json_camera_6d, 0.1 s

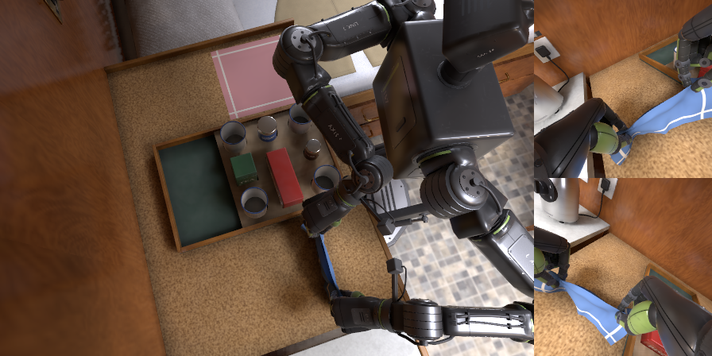R 126 128 871, 5 45 89, -93 35 -12, 0, tips 15 40 123, 16 55 124, 7 45 63, -10 43 56, -22 42 51. L 169 277 865, -8 3 100, 97 -22 9, 0, tips 16 -38 125, 17 -52 126, 6 -45 63, -10 -43 56, -22 -41 51. Base. Camera 969, 0 -32 -95
{"right": {"position": [0.126, 0.128, 0.871], "rotation": [0.362, 0.824, -0.435, -0.930, 0.347, -0.117], "gripper": 0.000, "thumb": [0.015, 0.040, 0.123], "index": [0.016, 0.055, 0.124], "middle": [0.007, 0.045, 0.063], "ring": [-0.010, 0.043, 0.056], "little": [-0.022, 0.042, 0.051]}, "left": {"position": [0.169, 0.277, 0.865], "rotation": [-0.221, -0.975, 0.007, 0.972, -0.219, 0.086], "gripper": 0.000, "thumb": [0.016, -0.038, 0.125], "index": [0.017, -0.052, 0.126], "middle": [0.006, -0.045, 0.063], "ring": [-0.010, -0.043, 0.056], "little": [-0.022, -0.041, 0.051]}, "base": [0.000, 0.000, 0.000]}

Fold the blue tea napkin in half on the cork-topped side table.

{"right": {"position": [0.084, 0.144, 0.879], "rotation": [0.363, 0.820, -0.443, -0.930, 0.348, -0.119], "gripper": 0.000, "thumb": [0.015, 0.045, 0.122], "index": [0.016, 0.051, 0.123], "middle": [0.007, 0.045, 0.063], "ring": [-0.010, 0.043, 0.056], "little": [-0.022, 0.042, 0.052]}, "left": {"position": [0.143, 0.290, 0.873], "rotation": [-0.221, -0.975, 0.006, 0.972, -0.219, 0.087], "gripper": 0.000, "thumb": [0.016, -0.051, 0.121], "index": [0.019, -0.041, 0.122], "middle": [0.006, -0.045, 0.063], "ring": [-0.010, -0.043, 0.056], "little": [-0.021, -0.041, 0.052]}, "base": [0.000, 0.000, 0.000]}
